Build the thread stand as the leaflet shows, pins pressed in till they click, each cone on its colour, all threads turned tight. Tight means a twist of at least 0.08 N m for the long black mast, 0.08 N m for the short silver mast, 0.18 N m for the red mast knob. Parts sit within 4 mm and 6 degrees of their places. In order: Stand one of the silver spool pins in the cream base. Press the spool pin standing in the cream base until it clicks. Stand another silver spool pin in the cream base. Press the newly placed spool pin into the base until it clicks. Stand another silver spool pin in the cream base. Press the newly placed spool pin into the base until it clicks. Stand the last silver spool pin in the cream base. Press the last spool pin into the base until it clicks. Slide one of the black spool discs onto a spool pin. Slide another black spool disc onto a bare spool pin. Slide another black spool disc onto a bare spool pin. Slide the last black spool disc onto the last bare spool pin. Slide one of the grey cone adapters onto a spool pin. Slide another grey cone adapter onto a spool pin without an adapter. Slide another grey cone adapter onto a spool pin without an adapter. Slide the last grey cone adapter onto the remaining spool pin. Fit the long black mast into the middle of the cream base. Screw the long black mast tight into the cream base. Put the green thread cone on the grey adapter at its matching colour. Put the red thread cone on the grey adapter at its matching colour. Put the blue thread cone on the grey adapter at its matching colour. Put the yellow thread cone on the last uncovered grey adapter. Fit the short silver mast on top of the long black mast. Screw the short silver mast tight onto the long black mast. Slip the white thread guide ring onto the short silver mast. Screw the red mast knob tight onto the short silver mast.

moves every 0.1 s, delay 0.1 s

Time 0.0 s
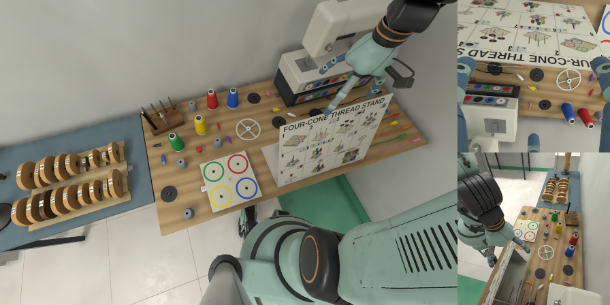C569 R579598329500600500401500513142t500418647i571541647m429541647e557506250

hold
B500502503
B500506509
B500512518
B501519527
B501525535
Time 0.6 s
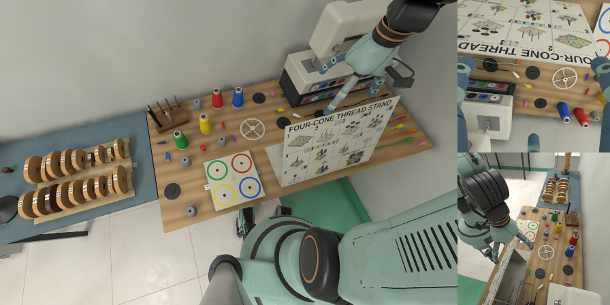C569 R579598329500600500401500513142t500418647i571541647m429541647e557506250

B500529541
B500532547
B500534550
B500536552
B500535550
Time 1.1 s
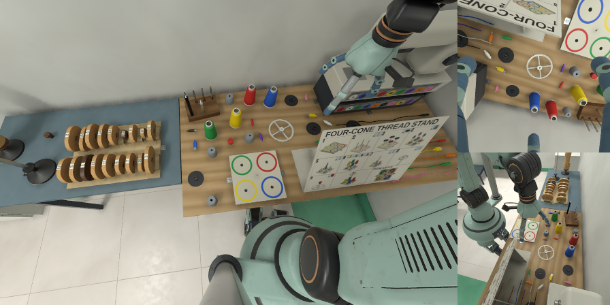C569 R579598329500600500401500513142t500418647i571541647m429541647e559506250

B500534549
B499531546
B500527540
B500522533
B500517525
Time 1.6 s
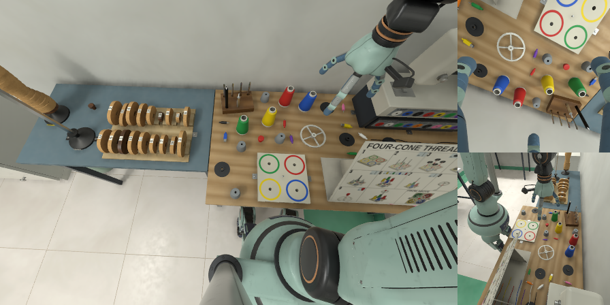C569 R579598329500600500401500513142t500418647i571541647m429541647e559506250

B500511517
hold
hold
hold
hold
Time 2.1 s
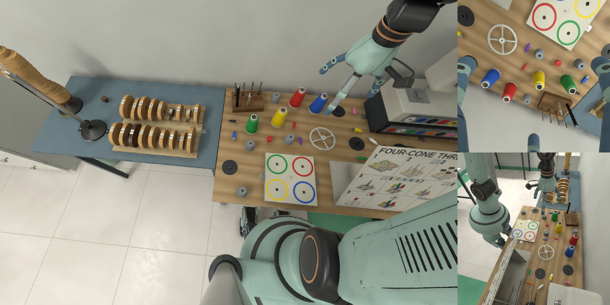C569 R579598329500600500401500513142t500418647i571541647m429541647e556506250

hold
R490502509500504500500t500504500i496498500m504498500
R480505519500508500500t500512500i490494500m510494500
R469508529500512500500i490494500m510494500
R462511534500516500500t500510499i491495499m509495499
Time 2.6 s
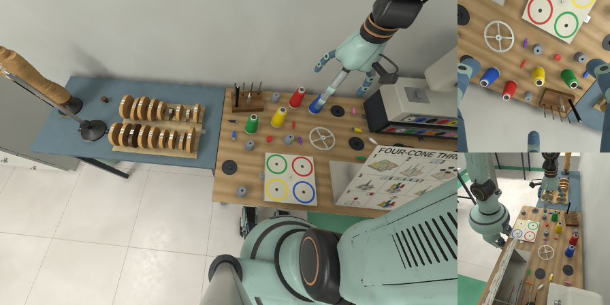C569 R574599335500600500402500521131t500426647i564537647m436537647e557507254

R459511537500518500500t500507500i491495500m509495500
R458511538500519501500t500505500i490495500m510495500
R458511538501518501500t500505500i490494500m510494500
R457511539501518500500t500506500i490494500m510494500
R457511539501519500500t500508500i490494500m510494500
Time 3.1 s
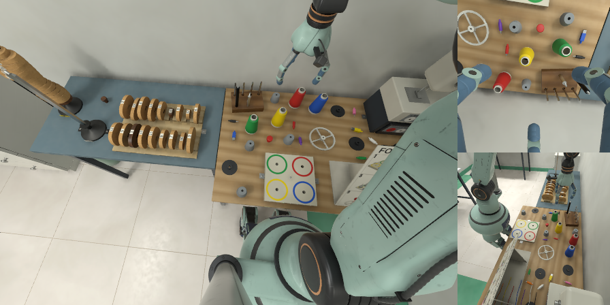C569 R552605355501600500415501552102t500437647i550529647m450529647e553514271

R458511538501519501500t500508500i490494500m510494500
R459511538501518501500t500509500i490494500m510494500
R458512538501517501500t500508500i490494500m510494500
R459512538501514501500t500509500i489494500m511494500
R459514538500510500500t500511500i489494500m511494500
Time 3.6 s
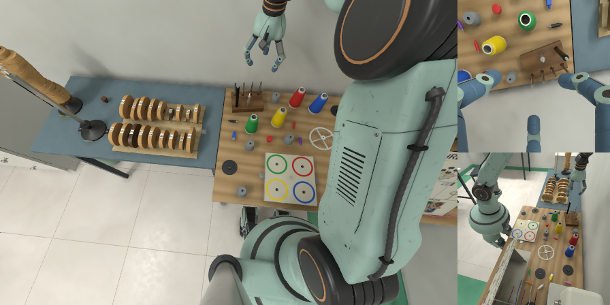C569 R529611376500600500436500577072t500450647i535520647m465520647e545529291

R462522535500505500500t500512500i489494500m511494500
R467533530t500512500i489494500m511494500
R475544523t500512500i490494500m510494500
R484551516t500512500i495497500m505497500
R491552510t500513500i496498500m504498500
